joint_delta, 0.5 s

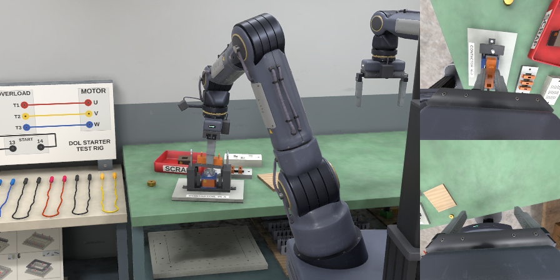R joints -40 25 -15 74 -12 91 27, 450 -76 238, 0 0 -100, 0 -100 0, 110. L joints 7 4 -15 104 -24 64 72, 364 412 100, 1 8 -100, 100 -10 0, 19. Torso joints 437. Base. Camera -1059 454 577, 96 -3 -29, -3 -100 0

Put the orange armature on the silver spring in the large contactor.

L515509494495535495467495
